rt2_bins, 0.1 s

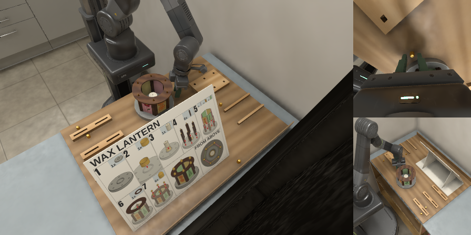R 453 50 38, -7 -12 -99, 87 -50 0, 28. Base. Camera 944 -339 760, -44 35 -83, 61 79 1

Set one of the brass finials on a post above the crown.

0 128 128 126 128 128 128 191 128 128 128
